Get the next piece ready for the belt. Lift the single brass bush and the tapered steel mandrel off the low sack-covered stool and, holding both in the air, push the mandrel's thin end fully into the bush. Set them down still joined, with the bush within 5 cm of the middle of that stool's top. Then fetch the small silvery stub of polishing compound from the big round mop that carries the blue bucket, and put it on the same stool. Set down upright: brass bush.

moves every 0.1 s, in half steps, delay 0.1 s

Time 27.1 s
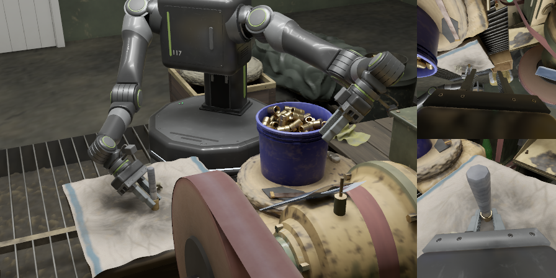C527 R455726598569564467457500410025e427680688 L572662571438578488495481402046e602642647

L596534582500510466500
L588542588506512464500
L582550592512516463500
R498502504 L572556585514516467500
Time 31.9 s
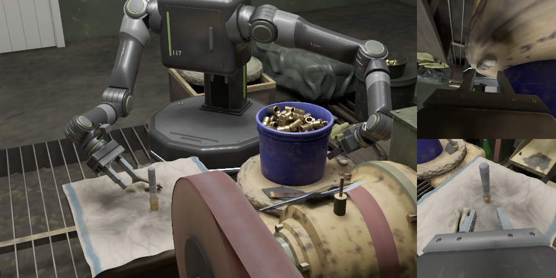C527 R434710609569564467457499410047e414687698 L593719650456569557421499439049e623652686

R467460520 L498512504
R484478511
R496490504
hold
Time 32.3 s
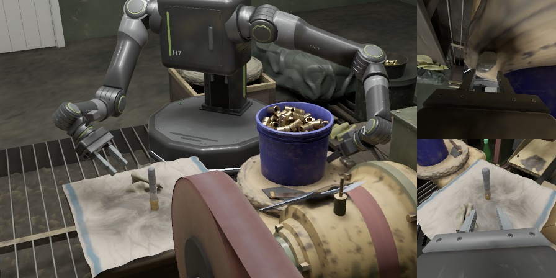C527 R430705612569564467457500410047e410687699 L593721651456569557421499439049e623654687

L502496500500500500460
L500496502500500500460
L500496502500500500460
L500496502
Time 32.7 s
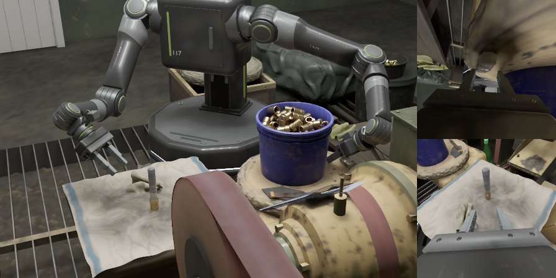C527 R430705612569564467457500410047e410687699 L593721651456569557420499439044e623654687

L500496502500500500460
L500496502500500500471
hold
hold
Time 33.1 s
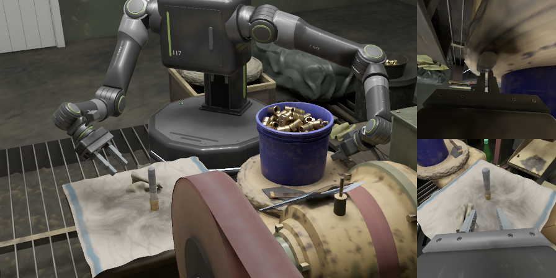C527 R430705612569564467457500410047e411686699 L593721651456569557420499439000e623654687

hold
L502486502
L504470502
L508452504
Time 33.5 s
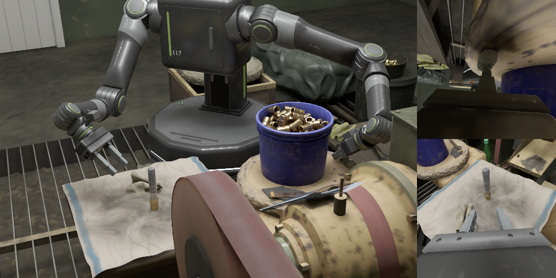C527 R430705612569564467457500410047e411686699 L594718651456569557420500439000e624651686

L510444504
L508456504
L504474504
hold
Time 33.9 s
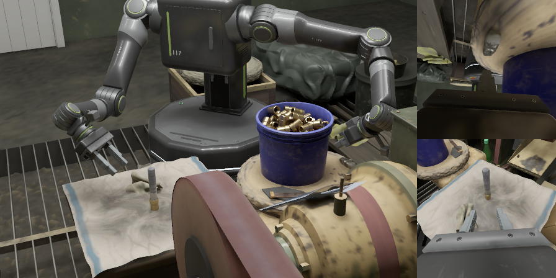C527 R430705612569564467457500410047e411686699 L595710651456569557420500439000e626639685

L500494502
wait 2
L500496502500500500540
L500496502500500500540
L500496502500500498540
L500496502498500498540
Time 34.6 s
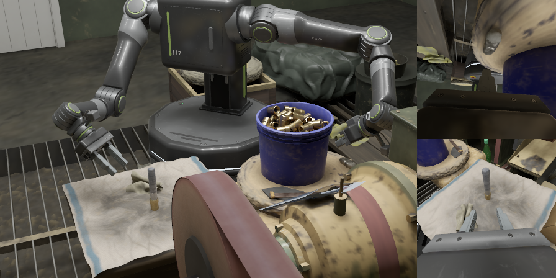C527 R430705612569564467457500410047e410686699 L595710651456569557420500439002e626638685

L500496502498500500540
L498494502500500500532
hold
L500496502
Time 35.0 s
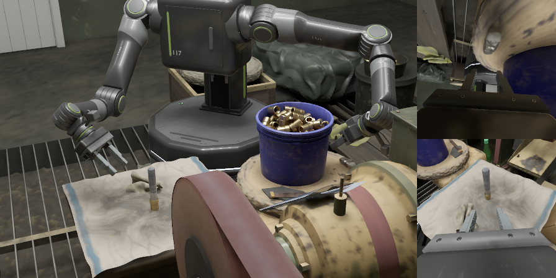C527 R430705612569564467457500410047e410686699 L595710651456570557420500439048e626638685

hold
hold
hold
L506498494494502498500
L513502483488504493500
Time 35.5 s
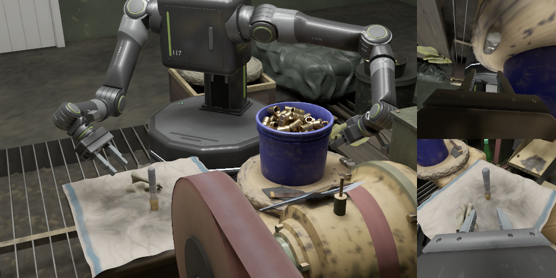C527 R430705612569564467457500410047e411686699 L596710650457571556420499440048e626637685

L521508473481506487500
L526514465475508483500
L525520469477508483500
L517524479483506487500
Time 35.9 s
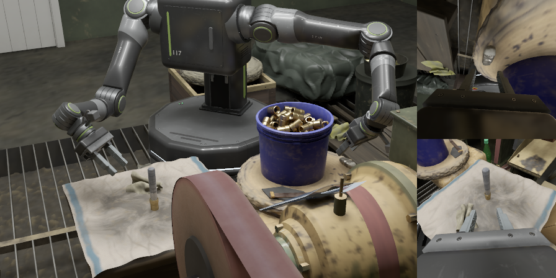C527 R430705612569564467457500410047e411686699 L601714643469583546417500445048e626635684

L508528490
L502528498496500498500
L498524502
L498514504
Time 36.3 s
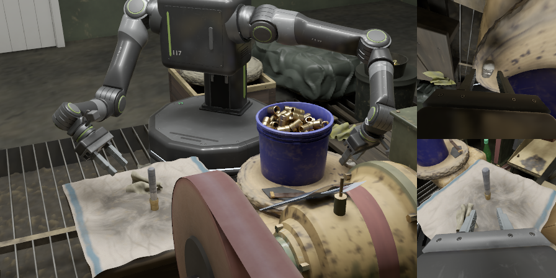C527 R430705612569564467457500410047e411686699 L602721642472586543416499445048e625643685

hold
L500498502
L500498502500500500460
L500496502500500500460
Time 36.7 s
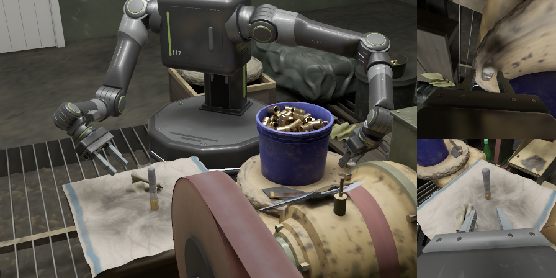C527 R430705612569564467457500410047e410686699 L602722642471586543416500445048e625644685

L500496502500500500460
hold
L500496502500500500463
hold
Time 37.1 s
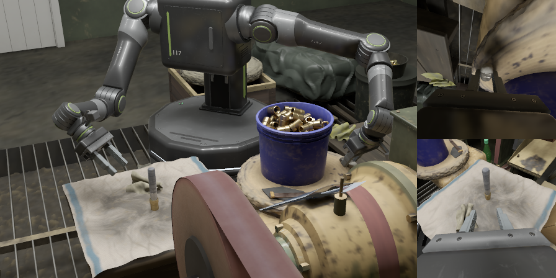C527 R430705612569564467457500410047e410686699 L602722642471586543416500445025e625645685

L500494500
L502484500
L504470502
L506452504
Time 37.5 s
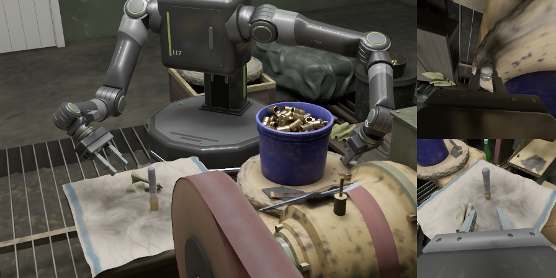C527 R430705612569564467457500410047e410686699 L602719642472586543416500445025e625641685

L508442504
L506454502
L502474502
L500488502
